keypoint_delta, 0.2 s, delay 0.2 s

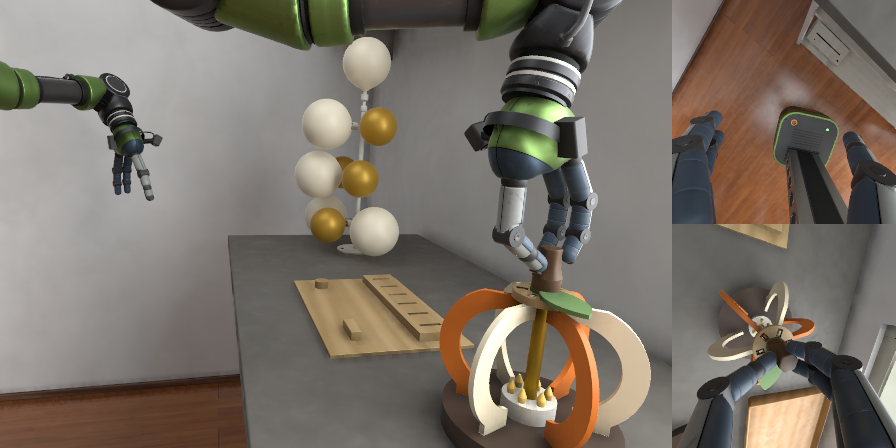R 212 100 427, 32 93 17, 82 -36 44, 11, tips 0 -16 144, 12 11 146, -12 14 146. L -470 152 1063, 9 99 6, 73 -2 -68, 126, tips 0 75 145, 12 -74 147, -12 -74 147. Camera 1098, 1 19 98, 100 -5 0

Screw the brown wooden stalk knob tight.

R503498545506497439487505392t500522489i500484492m500484493 L500500501500500499500501499
